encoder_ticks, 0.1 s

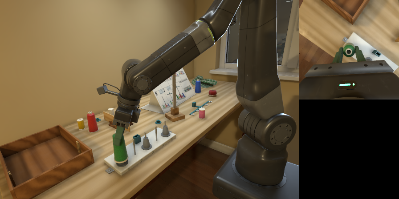R joints -54 21 100 -7 40 18, 403 333 119, 26 22 -94, 65 -76 0, 37. Torso joints 330. Base. Camera -32 606 419, 67 -66 -33, -72 -69 -7
1433,2286,3185,1965,2499,2254,37,330,0,0,2048

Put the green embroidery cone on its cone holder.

1434,2300,3198,1961,2472,2258,0,330,0,0,2048
